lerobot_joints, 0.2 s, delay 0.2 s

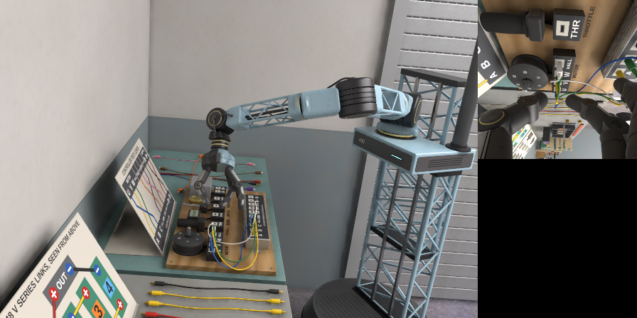R joints -35 77 -70 91 -76 -86 -34, 847 69 977, 21 48 -85, -92 39 0, 25, tips 0 -26 176, 30 89 177, 0 22 178, -30 85 177. Torso joints 625. Base. Camera 1379 1370 1612, -40 -86 -32, -91 40 8
{"j1.pos": -35.3, "j2.pos": 77.1, "j3.pos": -69.7, "j4.pos": 91.1, "j5.pos": -75.8, "j6.pos": -86.4, "j7.pos": -34.1, "grip.pos": 17, "thumb_x.pos": 0.0, "thumb_y.pos": -26.4, "thumb_z.pos": 175.9, "index_x.pos": 30.3, "index_y.pos": 88.7, "index_z.pos": 177.1, "middle_x.pos": 0.0, "middle_y.pos": 22.3, "middle_z.pos": 177.8, "ring_x.pos": -30.3, "ring_y.pos": 85.0, "ring_z.pos": 177.5, "t1.pos": 625.3, "forward.pos": 0.0, "left.pos": 0.0, "turn_left.pos": 0.0}

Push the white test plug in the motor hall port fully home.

{"j1.pos": -35.1, "j2.pos": 80.6, "j3.pos": -66.6, "j4.pos": 89.5, "j5.pos": -73.2, "j6.pos": -83.2, "j7.pos": -34.7, "grip.pos": 16, "thumb_x.pos": 0.0, "thumb_y.pos": -26.5, "thumb_z.pos": 175.9, "index_x.pos": 30.3, "index_y.pos": 82.2, "index_z.pos": 177.9, "middle_x.pos": 0.0, "middle_y.pos": 22.9, "middle_z.pos": 178.1, "ring_x.pos": -30.3, "ring_y.pos": 81.5, "ring_z.pos": 178.1, "t1.pos": 624.7, "forward.pos": 0.0, "left.pos": 0.0, "turn_left.pos": 0.0}
